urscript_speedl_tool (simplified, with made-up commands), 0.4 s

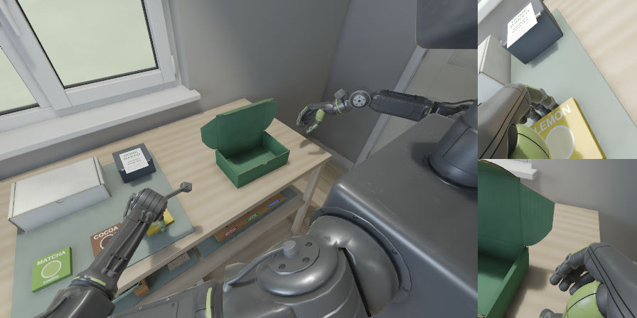R 275 509 745, -46 86 -21, -51 -6 86, 31, tips 15 24 124, 21 70 125, 4 70 125, -13 70 122, -27 72 109. L -250 623 392, 0 100 0, 62 0 -78, 84, tips 15 3 124, 21 -95 125, 4 -97 125, -13 -95 122, -28 -96 106. Base. Camera 1425, 1 68 73, 100 -2 0

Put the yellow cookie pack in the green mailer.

right: speedl(in_tool([0.000, 0.000, 0.000, 0.00, 0.00, 0.00]), a=5)
right: rq_move(171)
right: set_thumb([0.000, 0.000, 0.000])
right: set_index([0.000, 0.000, 0.000])
right: set_middle([0.000, 0.000, 0.000])
right: set_ring([0.000, 0.000, 0.000])
right: set_little([0.000, 0.000, 0.000])
left: speedl(in_tool([0.000, 0.000, 0.000, 0.00, 0.00, 0.00]), a=5)
left: rq_move(79)
left: set_thumb([-0.001, -0.018, 0.002])
left: set_index([0.000, 0.014, 0.000])
left: set_middle([0.000, -0.005, -0.001])
left: set_ring([0.000, 0.008, 0.000])
left: set_little([0.000, 0.010, 0.004])
set_base([0.000, 0.000, 0.000])
